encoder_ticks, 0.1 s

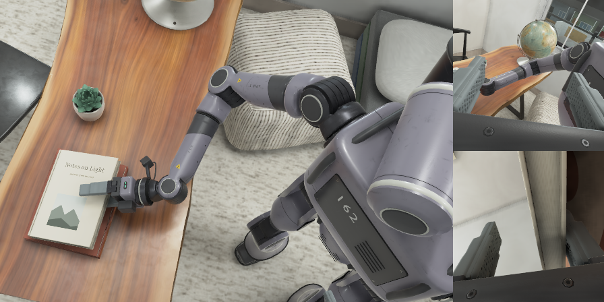R joints 16 46 -43 96 -27 -63 7, 532 -414 855, 79 -49 -35, -26 25 -93, 68. L joints 55 29 -23 111 -58 70 -21, 361 53 1273, -20 -98 -7, -97 19 16, 94. Torso joints 423. Camera 613 -17 2142, -31 -24 -92, -84 53 15
2235,2568,1561,3137,1741,1328,2123,68,2672,2382,1792,3316,1387,2840,1809,94,423

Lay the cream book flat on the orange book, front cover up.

2242,2578,1569,3147,1810,1329,2091,67,2672,2383,1792,3317,1388,2840,1810,94,423
